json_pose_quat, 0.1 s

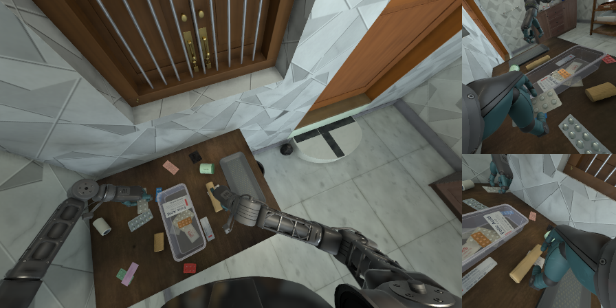R 276 42 884, -12 16 -98, 83 56 -1, 23, tips 17 20 106, 17 73 108, 6 43 74, -10 40 66. L 306 389 869, -22 -2 -97, -19 98 2, 25, tips 16 -19 107, 16 -75 108, 6 -44 68, -10 -41 60. Base. Head -6 69. Camera 216 -6 1604, 36 -4 -93, -10 -99 0
{"right": {"position": [0.276, 0.042, 0.884], "rotation": [0.088, -0.468, -0.878, -0.042], "gripper": 0.023, "thumb": [0.017, 0.020, 0.106], "index": [0.017, 0.073, 0.108], "middle": [0.006, 0.043, 0.074], "ring": [-0.010, 0.040, 0.066]}, "left": {"position": [0.306, 0.389, 0.869], "rotation": [0.113, 0.098, -0.989, -0.001], "gripper": 0.025, "thumb": [0.016, -0.019, 0.107], "index": [0.016, -0.075, 0.108], "middle": [0.006, -0.044, 0.068], "ring": [-0.010, -0.041, 0.060]}, "base": [0.000, 0.000, 0.000], "head": [-0.101, 1.198]}

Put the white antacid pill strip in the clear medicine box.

{"right": {"position": [0.275, 0.042, 0.884]}, "left": {"position": [0.275, 0.355, 0.869], "rotation": [0.113, -0.041, -0.993, -0.012], "gripper": 0.023, "thumb": [0.016, -0.021, 0.106], "index": [0.017, -0.073, 0.107]}, "head": [-0.102, 1.197]}
